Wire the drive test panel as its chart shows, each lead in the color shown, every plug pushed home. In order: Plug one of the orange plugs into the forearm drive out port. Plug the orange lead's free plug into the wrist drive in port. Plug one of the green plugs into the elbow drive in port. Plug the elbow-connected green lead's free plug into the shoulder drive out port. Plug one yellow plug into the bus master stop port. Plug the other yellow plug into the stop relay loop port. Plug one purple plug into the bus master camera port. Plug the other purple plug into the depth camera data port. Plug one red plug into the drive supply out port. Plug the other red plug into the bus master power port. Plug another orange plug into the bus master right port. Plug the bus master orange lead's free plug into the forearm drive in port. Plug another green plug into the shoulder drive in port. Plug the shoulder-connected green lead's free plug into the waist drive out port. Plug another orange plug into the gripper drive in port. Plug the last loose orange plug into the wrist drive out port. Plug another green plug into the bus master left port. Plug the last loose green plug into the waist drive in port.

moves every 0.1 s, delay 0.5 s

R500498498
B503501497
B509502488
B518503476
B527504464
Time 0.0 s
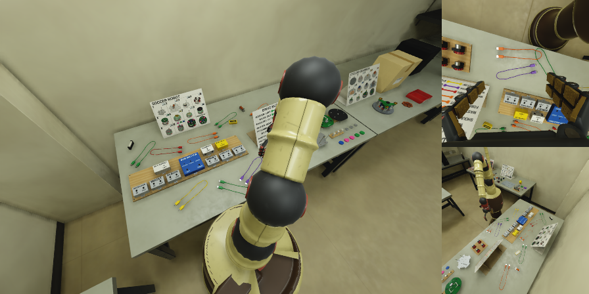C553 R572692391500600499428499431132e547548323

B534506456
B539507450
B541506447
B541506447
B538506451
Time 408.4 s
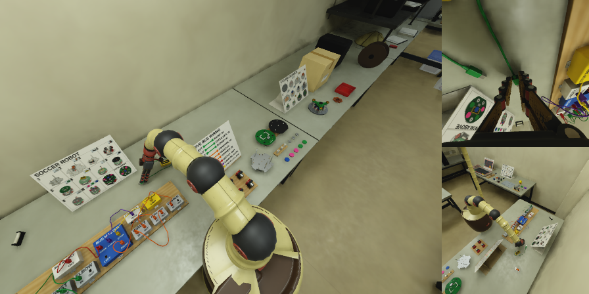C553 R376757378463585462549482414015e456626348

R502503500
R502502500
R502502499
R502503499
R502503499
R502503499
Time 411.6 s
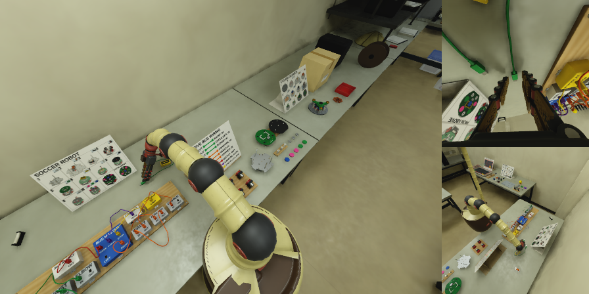C553 R379755380468580448570483430031e458636353

R501499500
hold
hold
hold
R502498499
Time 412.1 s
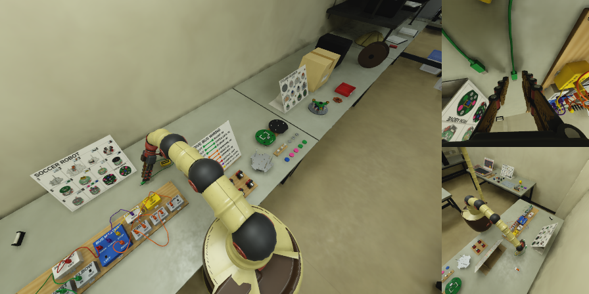C553 R379755381468579448570483431031e458637353

R501500498
R500502498500499500500
R499504497
R499503497
R500503497
R500502497501499500500
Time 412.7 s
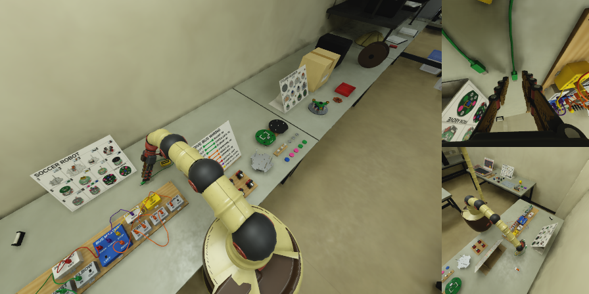C553 R378756380468579448570483431031e458637353

R500503497
R499502498
R499502497
R498501496
R499501495
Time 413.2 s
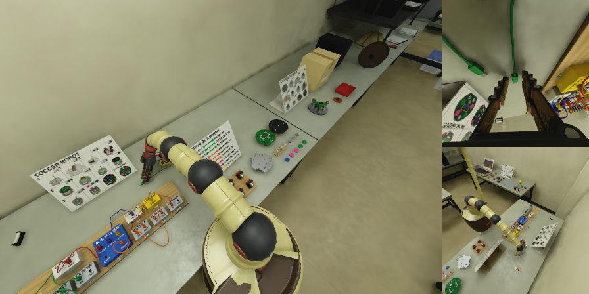C553 R378758379469580448571483432031e457640352

R499501495
R499501496
R498502495
R502498499
hold
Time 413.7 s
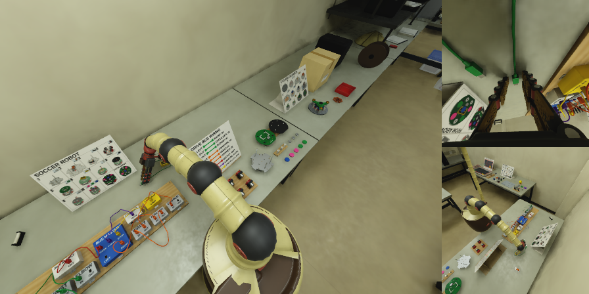C553 R376760378470580448571483432031e456642351

hold
hold
hold
hold
R501498500500500500469
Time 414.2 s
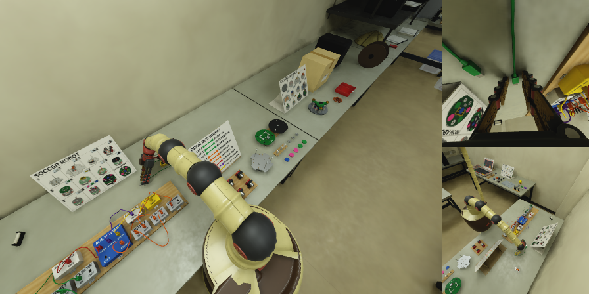C553 R376760377470580448571483432031e456642351

hold
hold
R502498499
hold
hold
R501498500
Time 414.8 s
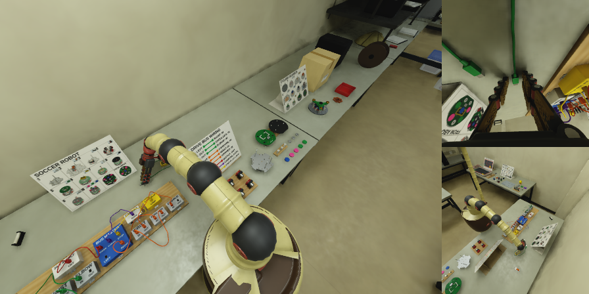C553 R376760377470580448571483432031e456642351

hold
hold
hold
hold
R502496499
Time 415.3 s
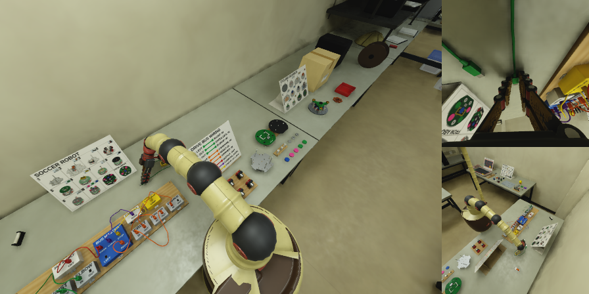C553 R376760377470580448571483432016e456642351

R502492499
R502484499
R501477500
R501476500
R502480499
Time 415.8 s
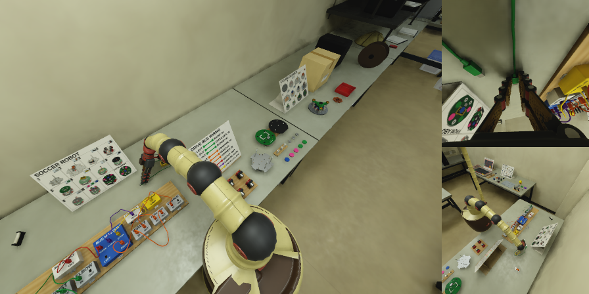C553 R376760377470580448571483432015e456642351

R501487499
hold
hold
hold
hold
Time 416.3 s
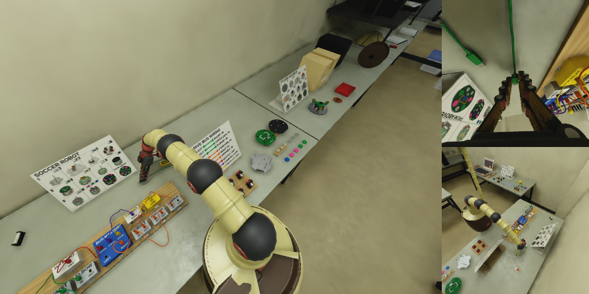C553 R376751377470580449571483432015e456633351

hold
hold
R503497500
hold
hold
hold
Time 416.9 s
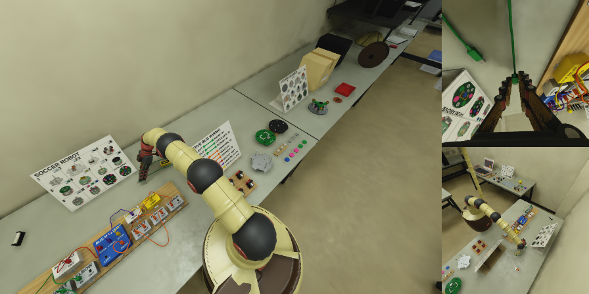C553 R376750377470580448571483432015e456632351

R500482500
R499466500502499499500
R495452502509497495500
R492451502516494491500
R486453503520493489500
R483459504521493488500
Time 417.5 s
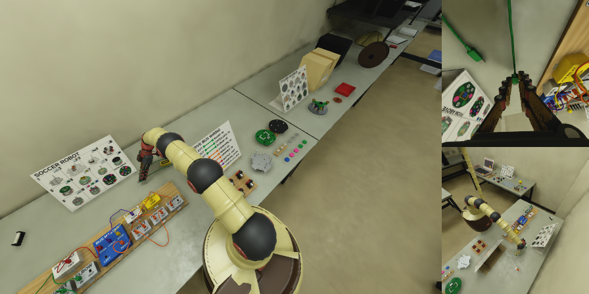C553 R376750377470580448571483432015e456631351

R484462505522493488500
R488462505522493488500
R493462504522493488500
R496461503523493488500
R497461502523493488500
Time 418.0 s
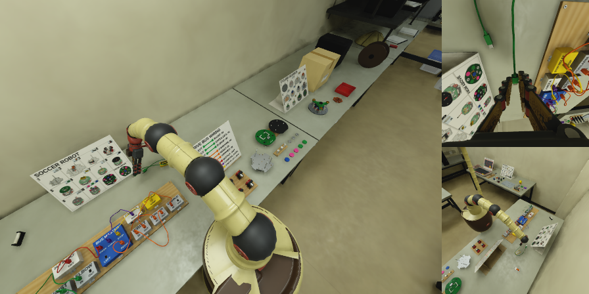C553 R370726379485594470575491435015e450608341

R498462502523493488500
R499463502523493487500
R500462502523493487500
R501460501523493488500
R502458501522493488500
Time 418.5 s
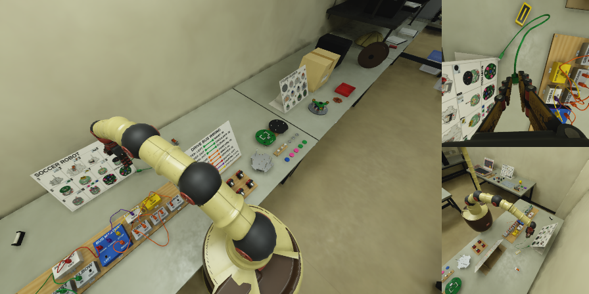C553 R366709382505600504581498442015e444595325

R503456501522493488500
R503454501522493488500
R502450501522493489500
R501444501520494490500
R502439500512497494500
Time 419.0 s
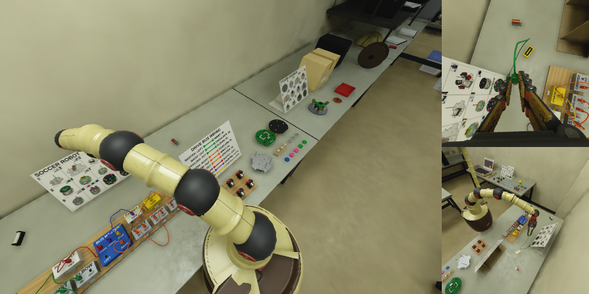C553 R366690383522587544588502453015e441589311

R502436500505499497500
R503436501
R503443501
R502452500
R501461499
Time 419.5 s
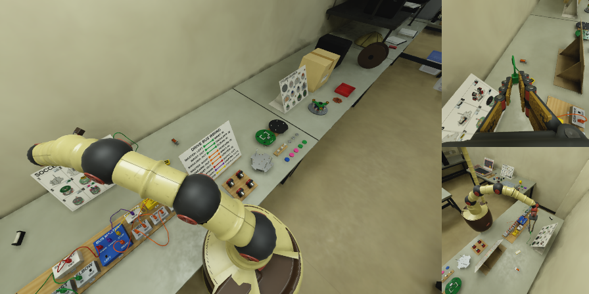C553 R366665384528561574594499465015e441582302

R501471499
R502479500
R503489500
hold
R503498500
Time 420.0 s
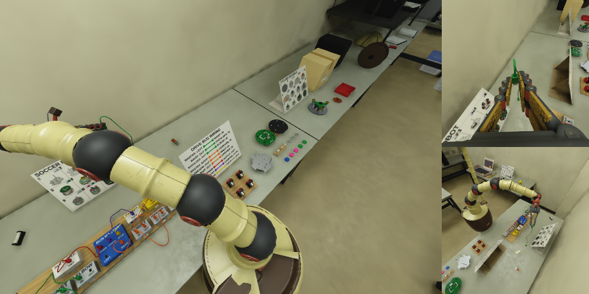C553 R365635384529560575594499465015e445573300

R502498500
hold
hold
hold
hold
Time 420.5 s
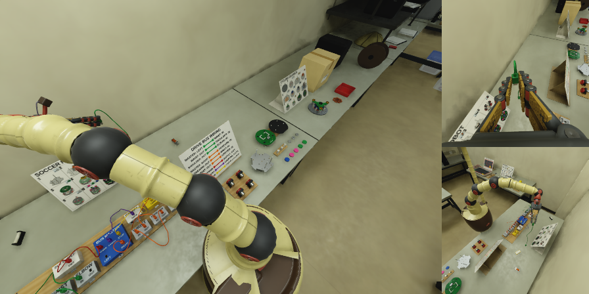C553 R365630384529559575594499465015e445571300

hold
hold
B500504500
B500510500
B500518500
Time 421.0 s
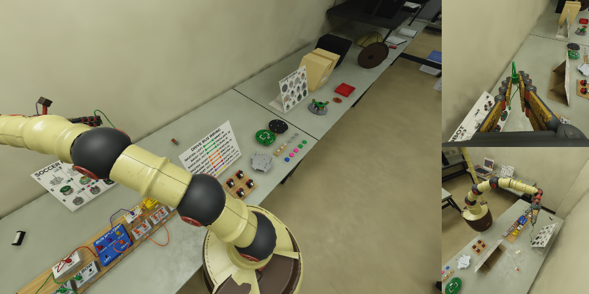C553 R365630384529559575594499465015e446571300

B500526500
B500533500
B500539500
B500545501
B500551501
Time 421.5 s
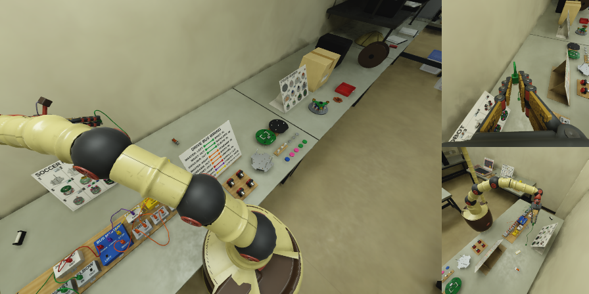C553 R365630384529559575594499465015e443572298

B500555501
B500558500
B500560500
B500562501
B500563501
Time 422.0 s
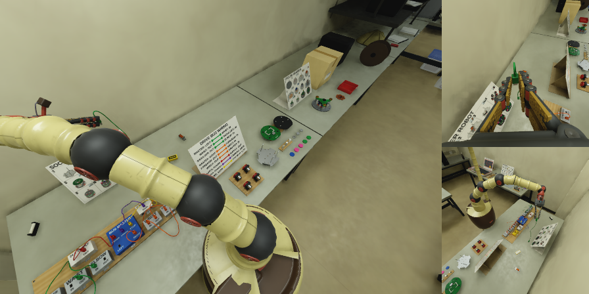C553 R365630384529559575594499465015e443572297

B500562501
B500560501
B500557501
B500554500
B500549500
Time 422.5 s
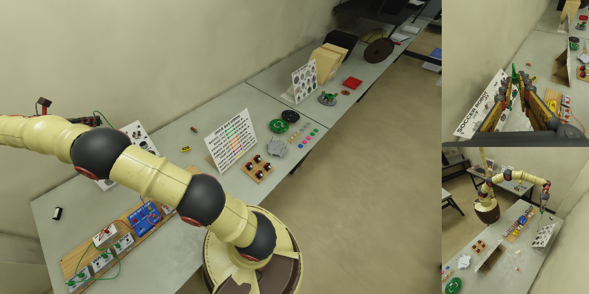C553 R365630384529559575594499465015e443572298

B500544500
B500538501
B500531500
B500524500
B500516500
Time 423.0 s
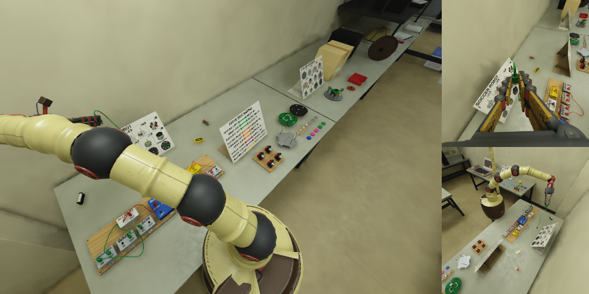C553 R366630385529559575594499465015e444571299

B500508500
hold
hold
hold
hold
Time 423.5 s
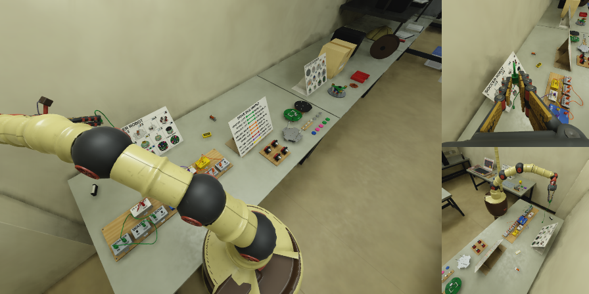C553 R366630385529559575594499465015e446571301

R501499498
R502498499
hold
hold
hold
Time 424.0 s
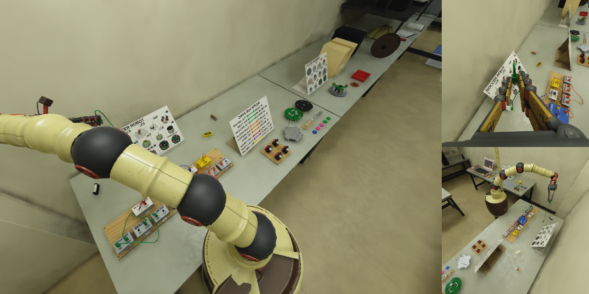C553 R365630384529559575594499465015e445571300

hold
hold
hold
hold
hold
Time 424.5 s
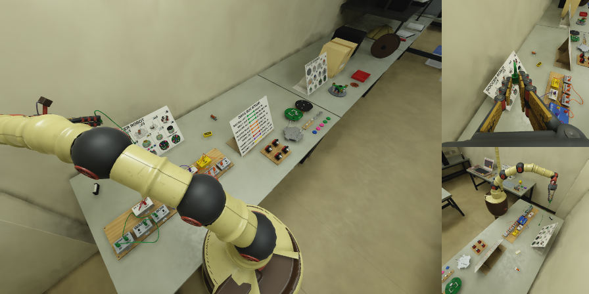C553 R366630384529559575594499465015e446571300

hold
hold
hold
hold
hold
